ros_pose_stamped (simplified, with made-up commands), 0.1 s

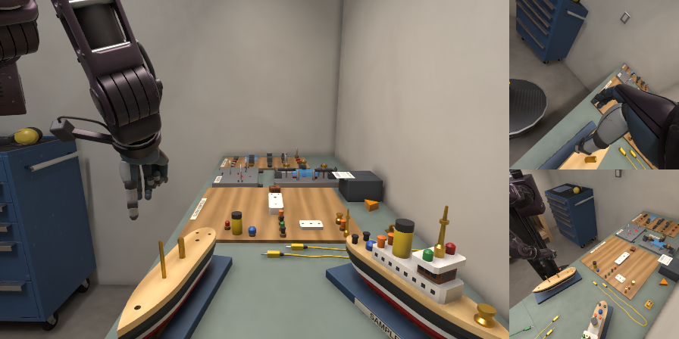R 144 -408 180, -3 5 -100, 68 73 1, 69, tips 13 -1 104, 20 80 105, 5 80 105, -8 34 56, -18 33 49. Base. Camera -110 -840 357, 77 58 -26, 60 -80 -1
pose: {position: {x: 0.1444, y: -0.4082, z: 0.1798}, orientation: {x: -0.368, y: -0.929, z: -0.016, w: 0.024}}
gripper: {position: 0.0686}
thumb: {thumb_x: 0.0125, thumb_y: -0.0012, thumb_z: 0.1044}
index: {index_x: 0.0203, index_y: 0.0799, index_z: 0.1052}
middle: {middle_x: 0.0049, middle_y: 0.0801, middle_z: 0.1052}
ring: {ring_x: -0.0084, ring_y: 0.0336, ring_z: 0.0557}
little: {little_x: -0.0182, little_y: 0.0334, little_z: 0.0493}
base: {forward: 0.0000, left: 0.0000, turn_left: 0.000}

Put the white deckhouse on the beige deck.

pose: {position: {x: 0.1466, y: -0.3999, z: 0.1873}, orientation: {x: -0.448, y: -0.894, z: -0.018, w: 0.023}}
gripper: {position: 0.0691}
middle: {middle_x: 0.0049, middle_y: 0.0799, middle_z: 0.1052}
ring: {ring_x: -0.0085, ring_y: 0.0335, ring_z: 0.0557}
little: {little_x: -0.0176, little_y: 0.0334, little_z: 0.0486}
base: {forward: -0.0001, left: 0.0002, turn_left: 0.000}
